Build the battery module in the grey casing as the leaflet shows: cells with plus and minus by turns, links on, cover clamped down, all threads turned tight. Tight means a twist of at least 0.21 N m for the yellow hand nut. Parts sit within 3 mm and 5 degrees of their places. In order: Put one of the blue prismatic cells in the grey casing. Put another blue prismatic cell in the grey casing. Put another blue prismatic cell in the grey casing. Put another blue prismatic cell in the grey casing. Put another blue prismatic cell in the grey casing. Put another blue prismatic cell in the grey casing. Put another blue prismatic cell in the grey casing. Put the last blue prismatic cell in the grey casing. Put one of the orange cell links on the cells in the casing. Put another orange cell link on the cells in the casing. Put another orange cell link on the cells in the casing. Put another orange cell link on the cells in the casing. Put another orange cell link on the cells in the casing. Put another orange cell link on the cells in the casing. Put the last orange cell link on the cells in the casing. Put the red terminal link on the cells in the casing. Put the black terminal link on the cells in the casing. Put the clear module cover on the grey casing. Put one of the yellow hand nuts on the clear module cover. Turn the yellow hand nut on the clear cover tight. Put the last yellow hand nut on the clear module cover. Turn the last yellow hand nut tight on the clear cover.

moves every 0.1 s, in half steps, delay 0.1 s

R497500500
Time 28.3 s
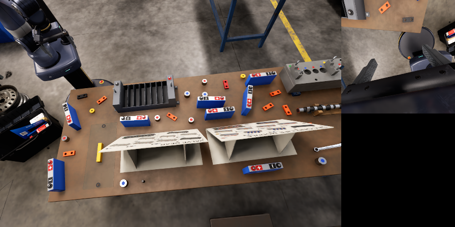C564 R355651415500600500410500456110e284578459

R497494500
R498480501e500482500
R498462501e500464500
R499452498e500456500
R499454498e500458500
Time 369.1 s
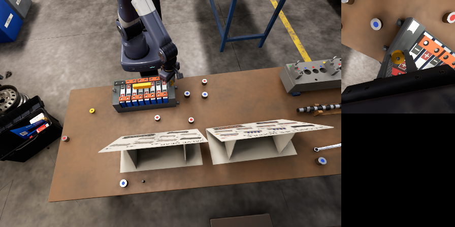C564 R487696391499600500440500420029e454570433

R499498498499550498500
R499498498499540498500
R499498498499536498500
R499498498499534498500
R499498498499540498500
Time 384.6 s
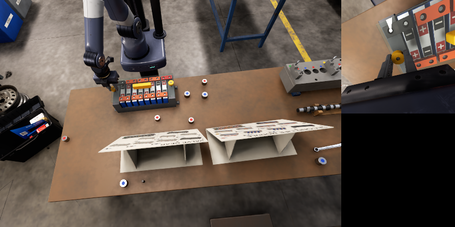C564 R408695385500600500600500494027e424568433

hold
hold
R500500500500452500510
R500500500499406498509
R498500501499392498500
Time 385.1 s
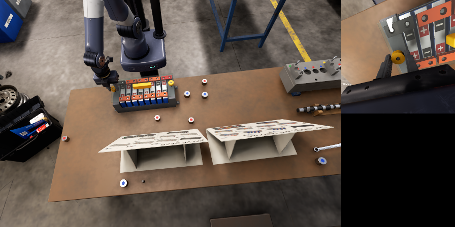C564 R408695385500600500599500514036e424568433

R498500501500390500500
R498498501498390501500
R500498500498390501500
R500500500500392500500
R500500500500392500500
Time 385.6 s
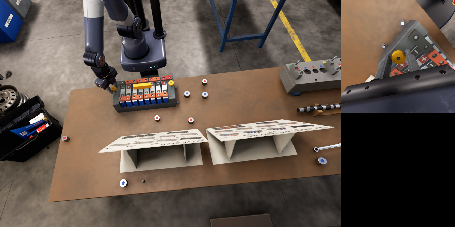C564 R408695385500600500547500588036e424568434

R498500501500390500500
R498500501500390500500
R500500500500390500500
R500498500500392500500
R501498502500390500500
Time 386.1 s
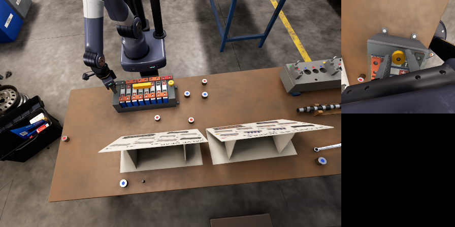C564 R408695385500600500439500579036e424568433

R500500503499392498500
R498500501499392498500
R498500501498390501500
R500500500498390501500
R500500500500390500500
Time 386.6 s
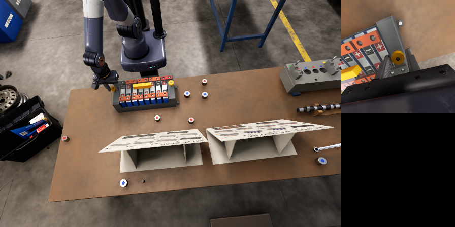C564 R408695385501600500401501488036e424568433

R500500500500388500500
R500498500500388500500
R498498501498390501500
R498500501498392501500
R501500502500390500500
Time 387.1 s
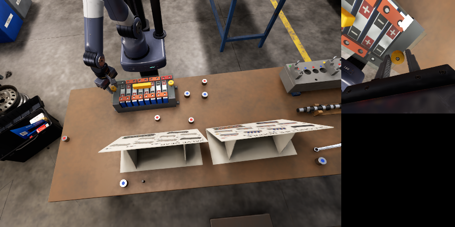C564 R408695385500600500461500408036e424568433

R500500500500390500500
R500500500500390500500
R498500501500390500500
R498498501499392498500
R500498500499398498500
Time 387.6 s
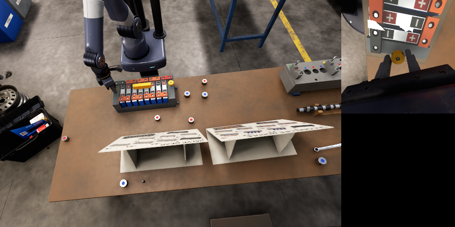C564 R408695385501600501560500420036e424568433

R500500500498436501500
R498500501498478501500
hold
hold
hold
R501500502
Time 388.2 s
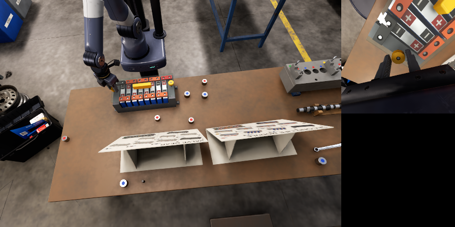C564 R408695385501600500586499449036e424568433

R501500502500526500464
R500500500502570499500
R500500500502600499500
R499500498500606500500
R499500498500608500500
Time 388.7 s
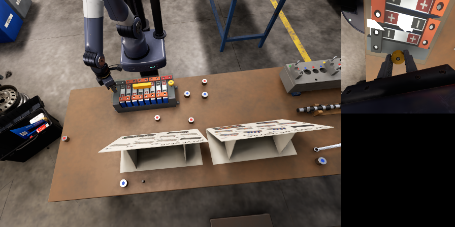C564 R408695385501600500546500411028e424568433

R500500500500610500500
R500500500500610500500
R500500500502608499500
R500500500502610499500
R500500500502610499500
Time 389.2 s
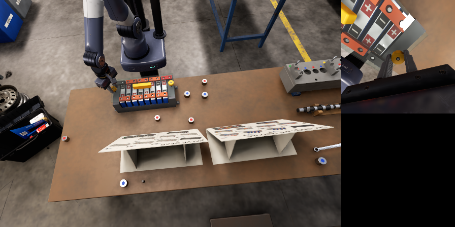C564 R408695385501600500456500410028e424568433

R500500500502608499500
R498500501502608499500
R498500501503610500500
R500500500501610502500
R499500498500610500500
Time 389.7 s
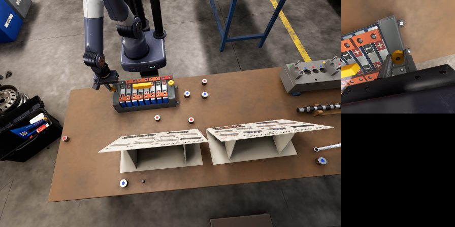C564 R408695385501600500400501503027e424568433

R499500498500610500500
R499500498500610500500
R499500498502608499500
R499500498502610499500
R499500498500610500500
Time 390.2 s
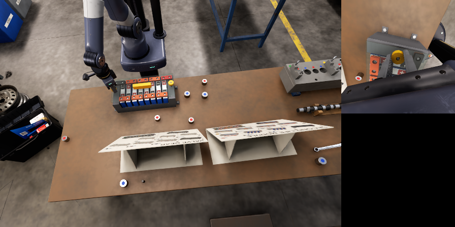C564 R408695385501600500453500588027e424568433

R497500500500610500500
R497500500500608500500
R497500500500608500500
R497500500500608500500
R498500501502608499500
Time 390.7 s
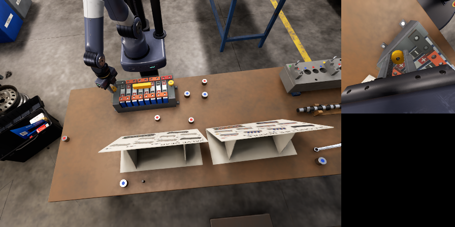C564 R408695385501600500553500585027e424568433

R498500501502610499500
R498500501502610499500
R498500501502610499500
R498500501502582499500
R498500501502540499500
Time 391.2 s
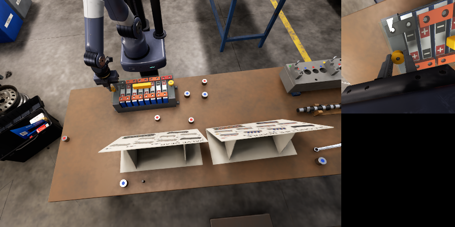C564 R408695385500600500600500500027e424568433

hold
hold
R500500500502454499510
R500500500500408500509
R498500501500392500500
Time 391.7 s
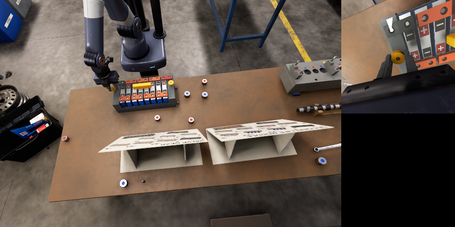C564 R408695385500600500599500513034e424568433

R498500501500388500500
R500500500500392500500
R500498500500390500500
R501498502500390500500
R498500501500392500500
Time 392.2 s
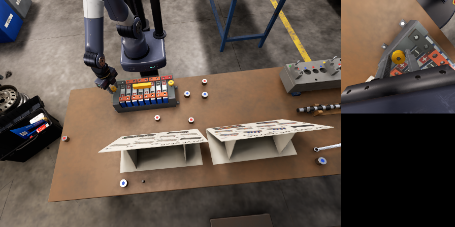C564 R408695385500600500538500593036e424568433

R498500501500390500500
R500500500500390500500
R500500500500390500500
R500500500500392500500
R498498501500390500500
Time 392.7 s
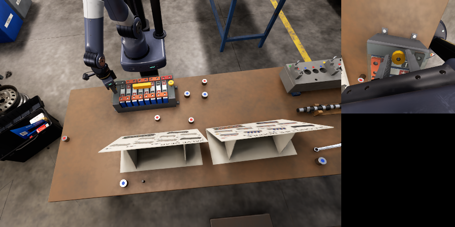C564 R408695385500600500440500580036e424568433

R500498503500390500500
R500500500500390500500
R500500500499390498500
R500500500499392498500
R500500503498390501500
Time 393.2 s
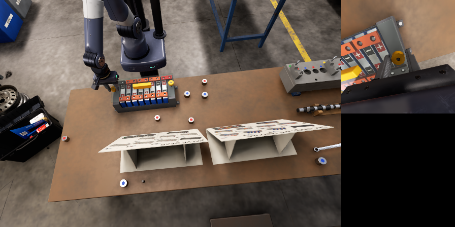C564 R408695385501600500400501498036e424568433

R498500501498392501500
R500498500500392500500
R500498500500390500500
R500500500500390500500
R498500501498392501500
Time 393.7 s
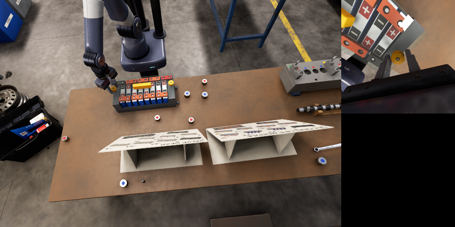C564 R408695385501600500460501408036e424568433

R498500501498390501500
R500500503500390500500
R500500500500390500500
R500498500499388498500
R500498500499396498500
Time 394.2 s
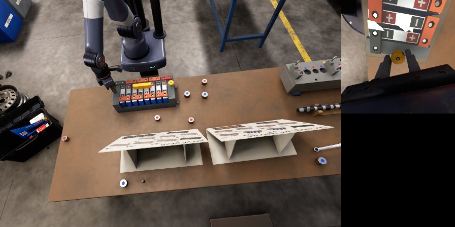C564 R408695385501600500559500419036e424568433

R498500501498436501500
hold
R500500500500498500500
hold
R500498500500508500464
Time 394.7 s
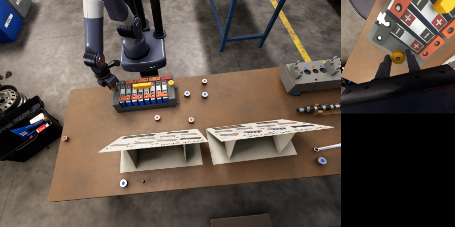C564 R408695385501600500585500448036e424568433

R501498502500546500500
R500500503500588500500
R501500502500606500500
R501500502502610499500
R501500502502610499500
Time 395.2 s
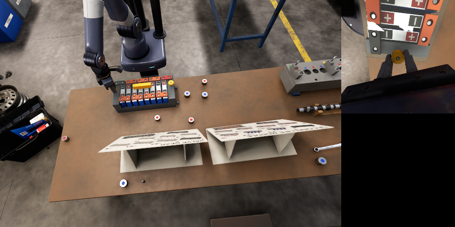C564 R408695385500600500536500407028e424568433

R500500500500608500500
R500500500500610500500
R502500499502608499500
R502500499502610499500
R502500499502610499500
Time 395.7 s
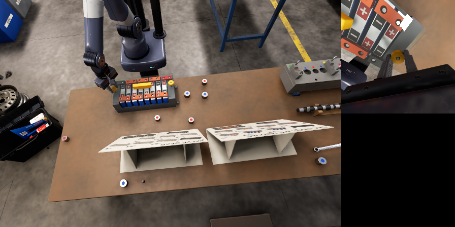C564 R408695385501600500438500422028e424568433

R500500497500610500500
R500500497500610500500
R499500498500608500500
R499500498500610500500
R499500498500610500500
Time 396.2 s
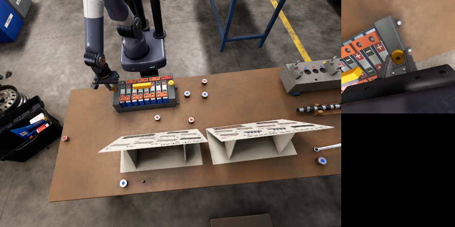C564 R408695385500600500401500514028e424568433

R499500498500608500500
R499500498500610500500
R499500498500610500500
R499500498500608500500
R497500500500608500500
